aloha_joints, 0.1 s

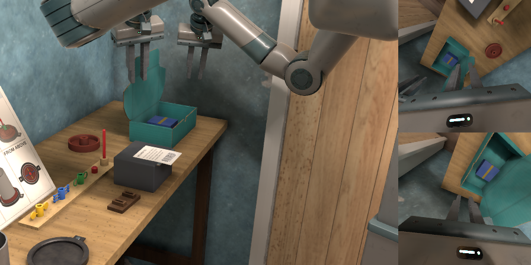R joints 25 2 -16 99 -11 -109 57, 652 -225 189, 31 -26 -91, 73 68 5, 24. L joints 59 21 -72 93 54 -78 45, 659 7 218, 24 -24 -94, 37 92 -14, 24. Torso joints 931. Base. Camera -275 875 575, 58 -72 -37, -76 -65 6
[1.031, 0.365, -1.261, 1.617, 0.948, -1.358, 0.793, 0.18, 0.442, 0.043, -0.274, 1.734, -0.197, -1.896, 0.994, 0.19, 0.931, 0.000, 0.000, 0.000]

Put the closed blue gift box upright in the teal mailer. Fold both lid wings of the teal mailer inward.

[1.032, 0.410, -1.271, 1.611, 0.995, -1.244, 0.542, 0.18, 0.559, 0.033, -0.186, 1.587, -0.187, -1.910, 1.036, 0.19, 0.931, 0.000, 0.000, 0.000]
